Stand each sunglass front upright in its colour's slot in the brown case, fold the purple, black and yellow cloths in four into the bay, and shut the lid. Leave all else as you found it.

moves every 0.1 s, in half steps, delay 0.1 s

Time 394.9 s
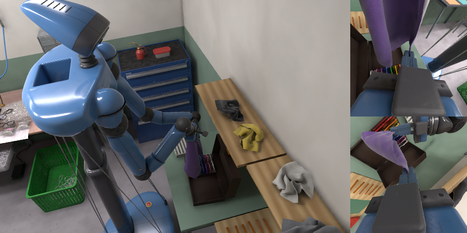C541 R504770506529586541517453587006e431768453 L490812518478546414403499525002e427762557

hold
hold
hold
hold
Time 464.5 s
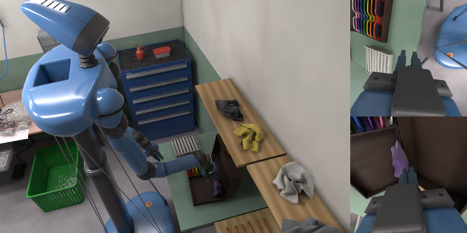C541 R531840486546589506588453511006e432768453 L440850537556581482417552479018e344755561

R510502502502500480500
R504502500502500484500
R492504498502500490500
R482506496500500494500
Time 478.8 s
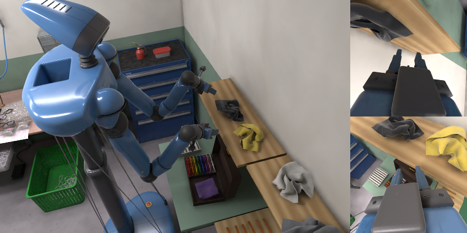C541 R527739491552559562580491441037e444765450 L533732561553575540434507575039e449748544

R538482521496494514500 L536536509492496522500
R536486523494494512500 L526538508490496520500
R532488523494494512503 L520538508490494518500
R526490524494494512500 L512536506490494516500
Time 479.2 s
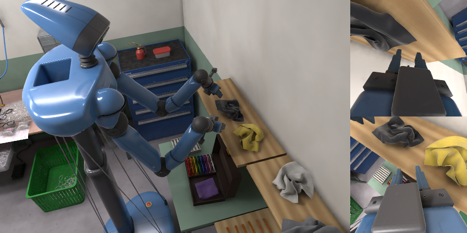C541 R535736497542566562584497446037e460759453 L539741563539585537431501572039e456742546

R520494522494494510500 L508532504488494512504
R512496512 L502520502492496506500
hold
R498498498500500500500
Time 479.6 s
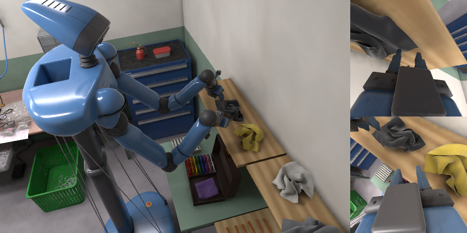C541 R538736500537570561585500448040e465755455 L541745564532589533428500570039e457741548

hold
L500498500500500500497
L500500500
hold
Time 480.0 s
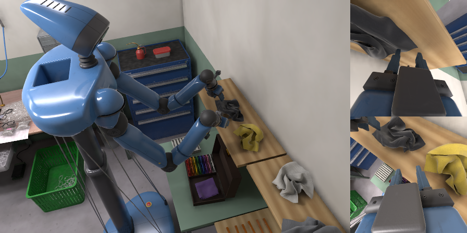C541 R538735499537570561585500448040e465755455 L540745563532589533428500570042e457741548

hold
hold
L498502500
L498504500
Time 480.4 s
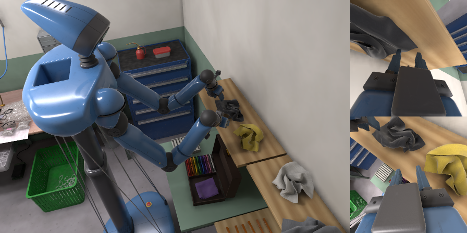C541 R538735499537570561585500448040e465755455 L541745564532589533428500570040e457741548

L496508500
L496510498
L496508498
L496506500
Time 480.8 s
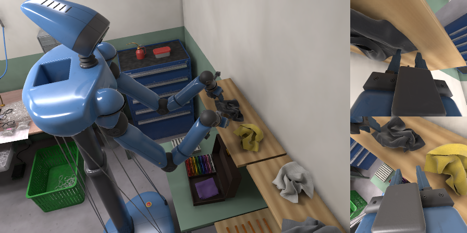C541 R538735499537570561585500448040e465755455 L540747563532589533428500570040e456742548

hold
L500500500
hold
hold
hold
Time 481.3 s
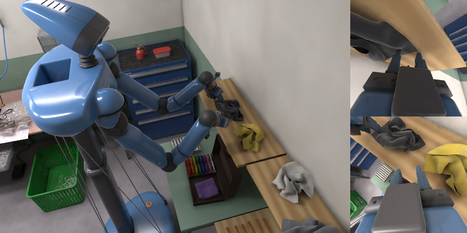C541 R538735499537570561585500448040e465755455 L540748563532589533428500570040e456742548

L500502500
L498506500
L498508500
L500506500
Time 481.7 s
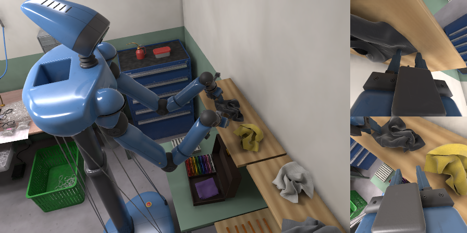C541 R538735499537570561585500448040e465755455 L540749563533589533428500570040e455743548

L500508500
hold
L500506500
hold
L500508500
